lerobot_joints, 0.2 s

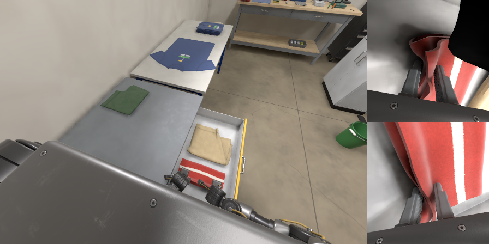R joints 16 20 -87 89 11 -73 -12, 307 -101 681, 34 -7 -94, 94 -1 34, 20. L joints -7 8 -54 87 35 -59 110, 309 87 680, 34 0 -94, 94 -1 34, 22. Torso joints 868. Base. Head 20 54. Camera 118 25 1554, 55 20 -81, 34 -94 0
{"right_j1.pos": 15.5, "right_j2.pos": 20.3, "right_j3.pos": -86.8, "right_j4.pos": 89.4, "right_j5.pos": 10.7, "right_j6.pos": -72.6, "right_j7.pos": -12.5, "right_grip.pos": 19, "left_j1.pos": -7.4, "left_j2.pos": 8.2, "left_j3.pos": -53.7, "left_j4.pos": 87.4, "left_j5.pos": 35.3, "left_j6.pos": -59.3, "left_j7.pos": 110.1, "left_grip.pos": 20, "t1.pos": 868.1, "forward.pos": 0.0, "left.pos": 0.0, "turn_left.pos": 0.0, "pan.pos": 20.1, "tilt.pos": 54.3}

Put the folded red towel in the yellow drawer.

{"right_j1.pos": 13.9, "right_j2.pos": 20.3, "right_j3.pos": -83.2, "right_j4.pos": 89.8, "right_j5.pos": 7.9, "right_j6.pos": -73.0, "right_j7.pos": -13.2, "right_grip.pos": 29, "left_j1.pos": -7.7, "left_j2.pos": 7.8, "left_j3.pos": -52.1, "left_j4.pos": 87.9, "left_j5.pos": 33.3, "left_j6.pos": -61.4, "left_j7.pos": 110.2, "left_grip.pos": 29, "t1.pos": 868.1, "forward.pos": 0.0, "left.pos": 0.0, "turn_left.pos": 0.0, "pan.pos": 19.9, "tilt.pos": 54.3}
